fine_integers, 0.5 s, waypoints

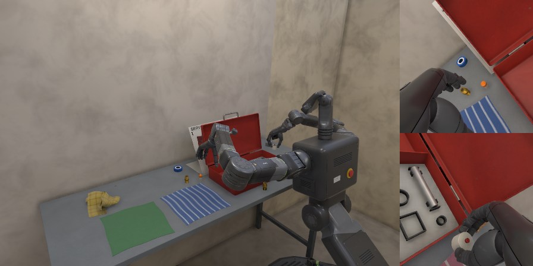R 438 -120 122, 0 -1 -100, 85 53 0, 24, tips 15 28 124, 24 66 125, 6 68 125, -10 43 56, -22 42 51. L 398 408 171, 0 0 -100, -100 0 0, 96, tips 15 12 123, 21 -106 124, 4 -106 125, -13 -107 122, -28 -104 102. Base. Camera -646 1130 782, 79 -50 -34, -54 -84 -1
43835,-12022,12191,15242,27369,-113,2401,1485,2794,12447,2371,6569,12543,617,6820,12541,-1002,4316,5607,-2187,4157,5065,39798,40807,17140,22197,-22210,-39,9600,1506,1198,12309,2111,-10565,12424,397,-10619,12530,-1255,-10691,12154,-2813,-10439,10221,0,0,0

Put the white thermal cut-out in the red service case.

40091,879,10331,15817,27025,76,940,1584,4477,11933,2253,5807,12351,600,5839,12223,-1014,4340,5601,-2111,4077,5134,39836,40850,17125,22203,-22214,-36,9600,1504,1197,12309,2111,-10564,12424,397,-10618,12530,-1256,-10691,12154,-2814,-10438,10221,2,6,1
